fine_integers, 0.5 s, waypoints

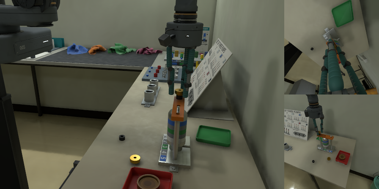R 650 3 182, 0 0 -100, 98 18 0, 36. Base. Camera 658 -694 429, -17 92 -36, 98 18 1
65014,290,18209,-20068,-24170,55,3641,0,0,0

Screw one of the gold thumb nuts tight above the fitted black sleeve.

65035,346,18225,-13055,-28526,-20,2046,-1,-55,-2
